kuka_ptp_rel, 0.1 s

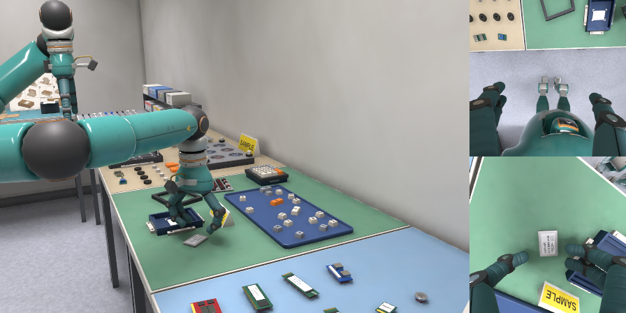R joints 114 62 -79 78 97 -87 -88, 614 -228 33, 0 0 -100, -63 78 0, 51, tips 0 -37 135, 12 31 131, -12 31 131. L joints 151 61 -74 111 -51 99 -2, 365 69 267, 0 0 -100, 0 -100 0, 126, tips 0 75 145, 12 -74 147, -12 -74 147. Torso joints 347. Base. Camera 431 -1042 417, 31 91 -26, 94 -33 -3

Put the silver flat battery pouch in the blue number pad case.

R: PTP_REL {A1 -0.64, A2 -0.14, A3 -0.05, A4 0.16, A5 -0.39, A6 0.60, A7 0.16}
R: GRIP(43.8)
R: SET_index({index_x 0.0, index_y -1.5, index_z 0.1})
R: SET_middle({middle_x 0.0, middle_y -1.5, middle_z 0.1})
L: PTP_REL {A1 -0.01, A2 0.05, A3 0.01, A4 0.03, A5 0.00, A6 0.00, A7 -0.02}
